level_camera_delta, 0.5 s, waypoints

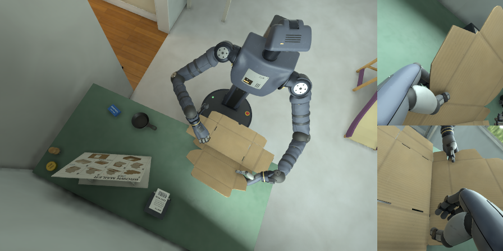R 148 1108 261, 7 99 -8, 62 -11 -78, 26, tips 15 27 124, 21 67 126, 4 67 125, -13 68 121, -28 70 109. L 347 1107 38, -78 25 57, 42 -45 78, 0, tips 23 -43 122, 21 -54 127, 5 -49 124, -12 -47 119, -27 -48 108. Base. Camera 1981, 5 96 28, 100 -5 0

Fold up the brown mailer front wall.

R537520464509501508501t500500500i500500500r500500500l500499500 L490501475508489502500t499468481i497526488m500508496r500499500 B500500500
